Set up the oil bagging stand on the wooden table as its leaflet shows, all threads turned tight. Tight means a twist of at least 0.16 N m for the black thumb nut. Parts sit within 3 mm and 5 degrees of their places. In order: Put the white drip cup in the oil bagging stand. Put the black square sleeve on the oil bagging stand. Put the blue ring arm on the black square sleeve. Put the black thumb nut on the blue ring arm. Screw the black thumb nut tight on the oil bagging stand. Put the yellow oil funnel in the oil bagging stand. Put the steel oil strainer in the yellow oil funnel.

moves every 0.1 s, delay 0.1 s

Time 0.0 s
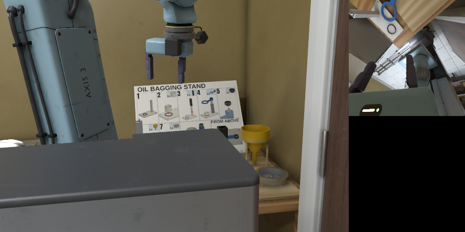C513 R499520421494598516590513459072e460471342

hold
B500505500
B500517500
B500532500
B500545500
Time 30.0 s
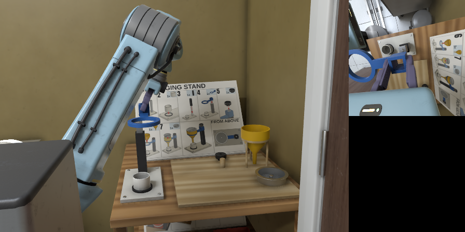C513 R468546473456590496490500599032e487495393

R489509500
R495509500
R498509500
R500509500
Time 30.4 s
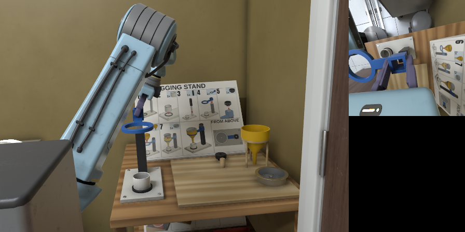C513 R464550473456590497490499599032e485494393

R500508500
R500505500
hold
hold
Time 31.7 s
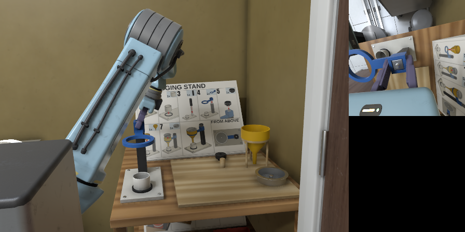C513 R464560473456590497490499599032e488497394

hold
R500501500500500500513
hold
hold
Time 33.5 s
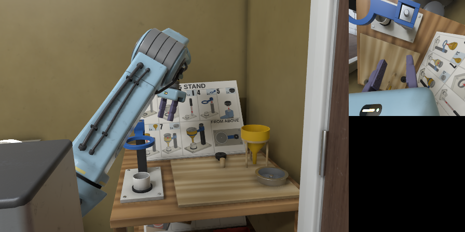C513 R487557477477595480431499572045e491509407

R547522510508458494500e510517509
R545522510508458496500e512516505
R545523511509457497500e516516501
R543522511510459498500e519516498
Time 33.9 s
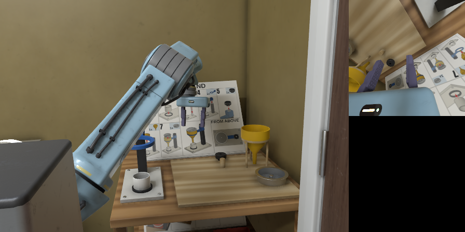C513 R505566481494598481403499526053e494514409

R541521511509460499500e520518497
R536521509508464501500
R529521508507469502500
R522520506506475502500
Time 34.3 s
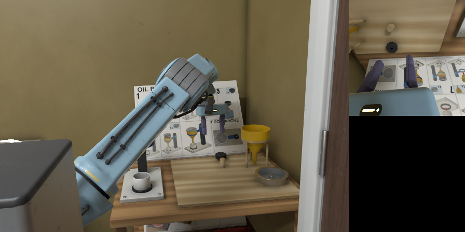C513 R522575485501600493405499469053e502522409

R516518505505482501500
R509516503503489501500
R504513501501495500500
R501508501
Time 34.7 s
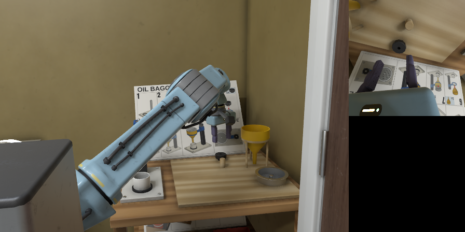C513 R529583488500600500419500442053e507528408

hold
R500500500
hold
hold
hold
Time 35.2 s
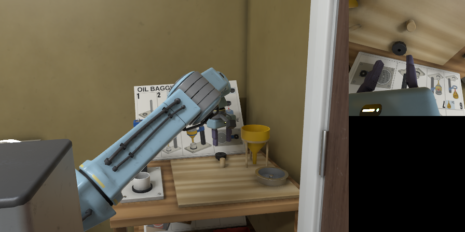C513 R529585488500600500419500442053e508529408

R498510501
R497521501
R498527501500500501500
R500526501
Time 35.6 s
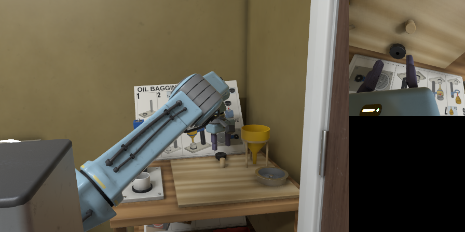C513 R528592488500600500419500442053e509531408

R502521502
R502514502e504511502
R502507502
hold
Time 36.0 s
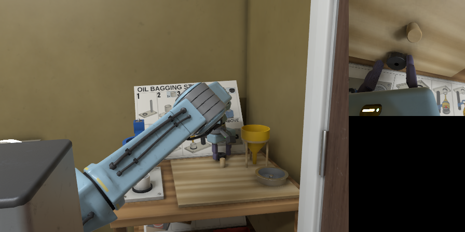C513 R529599489500600500419500442053e510535409

hold
R499500500500500500474
hold
hold
hold
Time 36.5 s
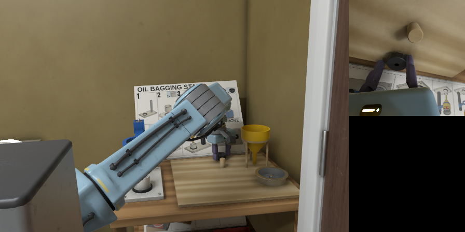C513 R529599489500600500419500442040e511536409

hold
hold
hold
R500500500500500500490
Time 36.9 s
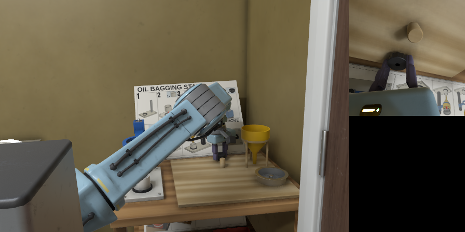C513 R529599489500600500419500442035e511536409

hold
hold
hold
hold
R500491499500499500500
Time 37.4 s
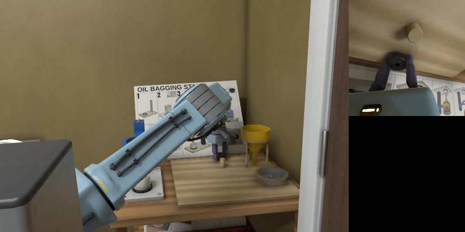C513 R529599489500600500419500442035e511536409

R498483499500497500500
R491475497500492500500
R484472494500487500500
R477467490500481499500
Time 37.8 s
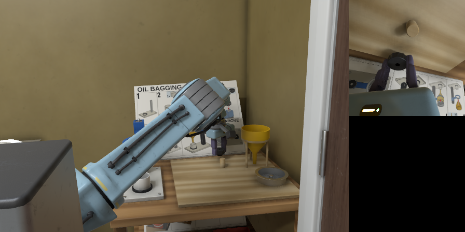C513 R527592488499600500422500437035e509531408

R472463489500477500500e494471484
R469462488500475500500e493472483
R468463487500474500500e491472483
R465463486500473500500e489472484
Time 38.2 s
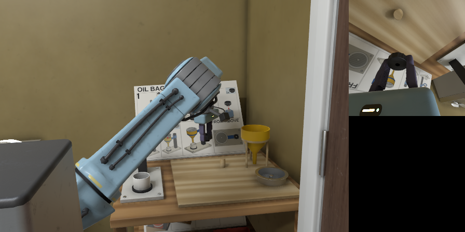C513 R516577484500600500446500416035e506519402

R464465486499473500500e488473485
R464467486499474500500
R462467485500474501500
R462469485500474501500
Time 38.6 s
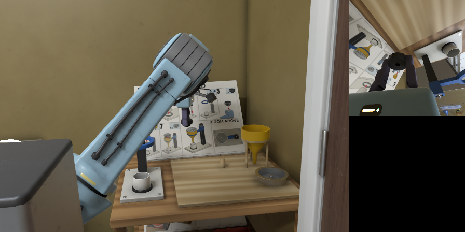C513 R499560477500600500489500401035e500504393

R462470485499474500500
R463472486499475500500e486483489
R466475487500478500500e489487490
R470481488500480500500
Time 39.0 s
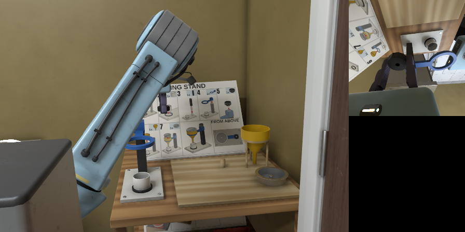C513 R484548471500600500523500403035e494498389

R473487490499483500500
R477496492499486501500
R481503493500488501500
R488506495500492500500
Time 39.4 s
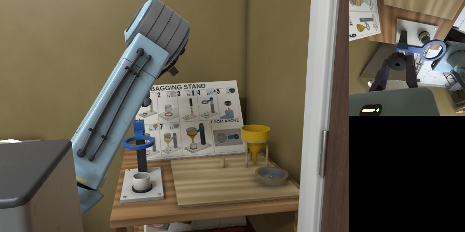C513 R472543466499600499548500412035e491494386

R493507497500496500500
R496506499
R499503499
hold
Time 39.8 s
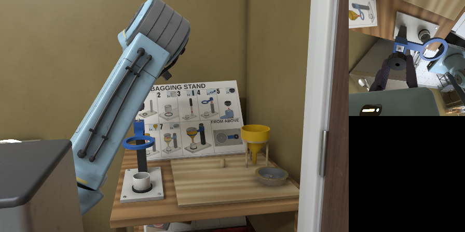C513 R468546465499600499555500416035e491494386

hold
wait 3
R500501500
R500504500
R500505500
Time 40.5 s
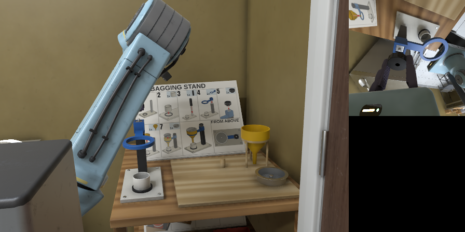C513 R468546465499600500555500416035e491494386

R500506500
R500506500500499501500
R500506500
R500505500
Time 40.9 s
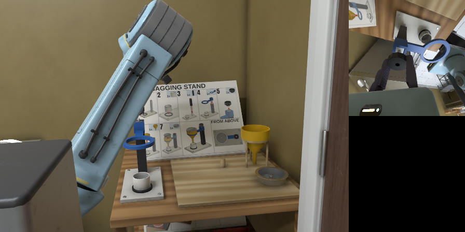C513 R468549465498600499556500417035e492495386

R499505500
R500506500e505504502
R500506500
R500506500
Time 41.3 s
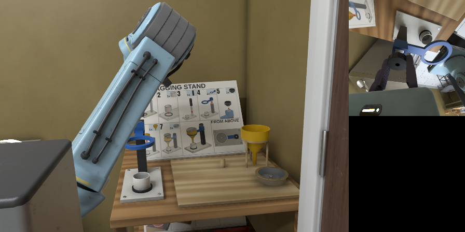C513 R468551465498600499556500417035e494496386

R500505500
R500505501
R500499500
hold
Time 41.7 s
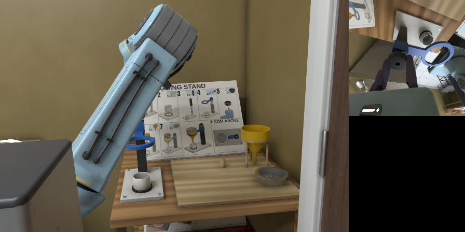C513 R468552465498600499556500417034e494496387

hold
hold
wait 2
R499499499500511500500
R498500498500523500500
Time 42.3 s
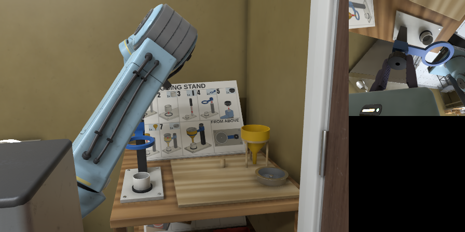C513 R468552465498600499554500416034e494496387

R495500498500536500500e476482495
R493501498500548500500e459473493
R493501500500553500500e463478496
R493501501500554500500e475487499
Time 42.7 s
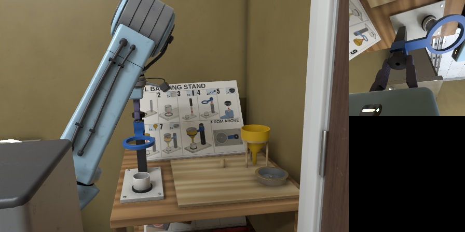C513 R465552465499600500498500400034e485489385

R493501502500553500500e482493501
R494501503500552500500e484495503
R495501504500553500500e485496504
R496501505500552500500e486497505
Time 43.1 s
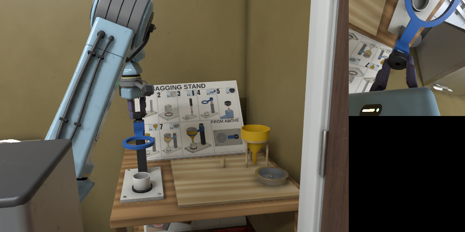C513 R463552466499600501428500430034e475486386

R497501506500553500500e487498506
R499501506500555500500e488499507
R500501506500555500500e489500507
R501501506500556500500e489501508
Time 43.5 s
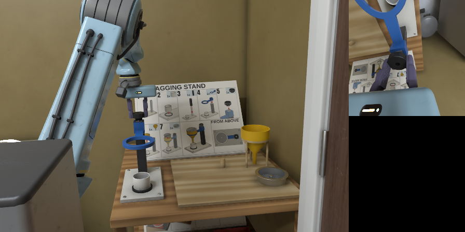C513 R462552470500600501401500511034e469485389

R503501506499556500500e490501508
R504501505499555500500e491501507
R505501504500556500500e492500506
R506501503499555500500e493501505
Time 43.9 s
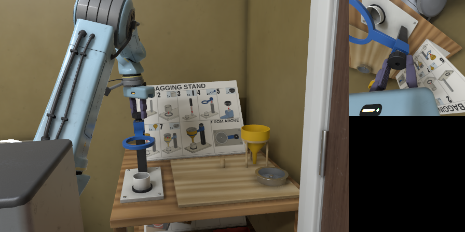C513 R464552472501600500433500574034e466485391

R507501501499555500500e492500505
R507501500499555500500e492500503
R507501498499554500500e493499502
R507501497499555500500e493499501
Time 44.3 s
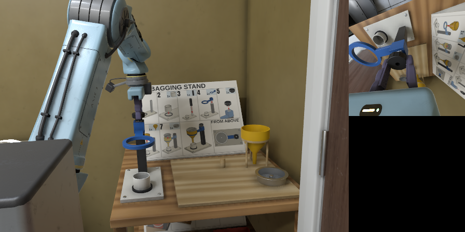C513 R467552473500600499509501600034e463485393

R506502496499554500500e493498500
R505502495499555500500e493498499
R504502494499555500500e492497497
R503502493499554500500e492497497
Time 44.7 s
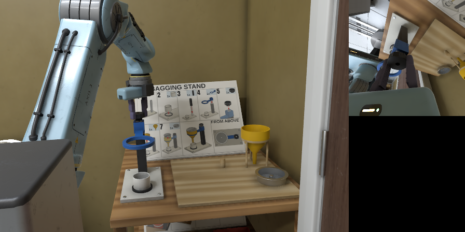C513 R470552471500600499584501554034e459484392

R502502492499554500500e491497496
R500502492499553500500e491497496
R500502494499544500500
R499502495499533500514
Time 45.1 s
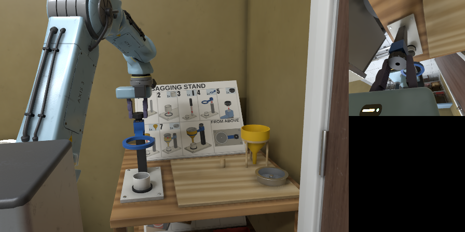C513 R470552468499600499599501488034e456482391

R500502497499521500500
hold
hold
hold
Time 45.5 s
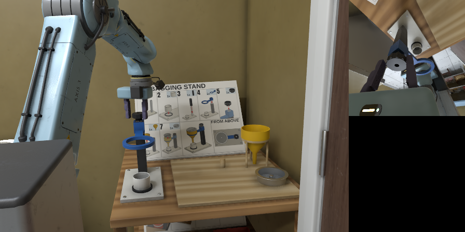C513 R470553467499600498593501463048e454482390

R502499501500493500500
R505499502500483500500
R505500505500469500500
R502500508500456500500
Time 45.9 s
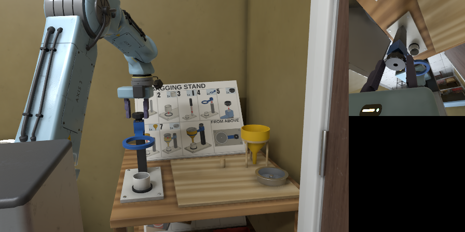C513 R471552467499600498598501481048e455482390

R499500510500448501500
R497500510500445501500e513505506
R496500510500445500500
R494500509500444500500
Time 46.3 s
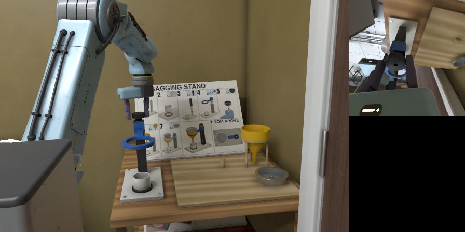C513 R471552472500600498578501563048e460484393

R491500507500443500500
R491500505500444501500
R490500503500445501500e509503500
R489500501500445500500e509502498
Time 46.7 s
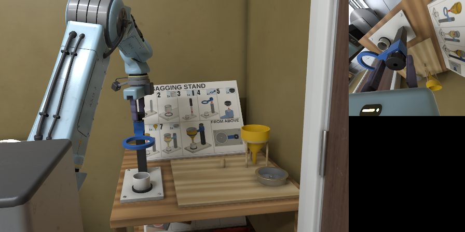C513 R466553474500600499505501600048e463486394

R490500498500444500500
R490500496500444500500
R491500495500445500500
R492500492500444500500
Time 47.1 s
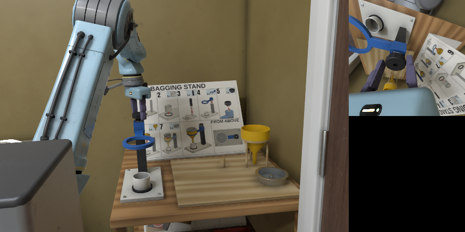C513 R462553473501600500429501570048e465486393

R494500491500445500500e510498491
R496499490500445500500
R498499490500446501500
R500500490500446501500
